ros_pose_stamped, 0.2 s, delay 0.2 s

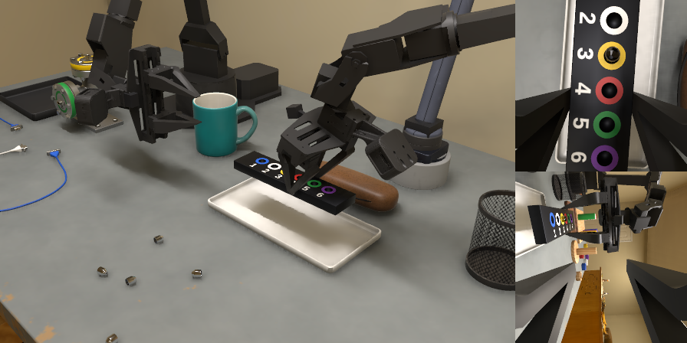R 305 -212 147, -9 100 1, 1 0 100, 40. L 264 -25 83, 1 -33 -94, -100 -4 0, 44. Camera 780 395 460, -62 -62 -48, -70 71 0
right_pose: {position: {x: 0.3049, y: -0.2125, z: 0.1472}, orientation: {x: 0.028, y: -0.705, z: -0.708, w: 0.032}}
right_gripper: {position: 0.0396}
left_pose: {position: {x: 0.2642, y: -0.0251, z: 0.0831}, orientation: {x: 0.710, y: -0.684, z: 0.120, w: 0.116}}
left_gripper: {position: 0.0438}

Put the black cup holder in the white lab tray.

right_pose: {position: {x: 0.3047, y: -0.2125, z: 0.1471}, orientation: {x: 0.028, y: -0.705, z: -0.708, w: 0.032}}
left_pose: {position: {x: 0.2544, y: -0.0305, z: 0.0442}, orientation: {x: 0.704, y: -0.691, z: 0.115, w: 0.116}}
left_gripper: {position: 0.0338}
